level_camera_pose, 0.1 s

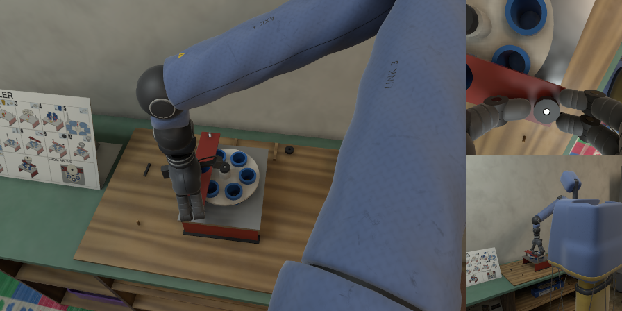R -131 735 423, 1 100 -1, 14 -2 -99, 29, tips 0 -26 158, 15 25 160, -15 25 160. Camera 907, -3 79 61, 100 4 0
R467684356501600499514498401029t500500500i500500500m500500500

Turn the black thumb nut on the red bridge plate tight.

R467684356501600499553498415029
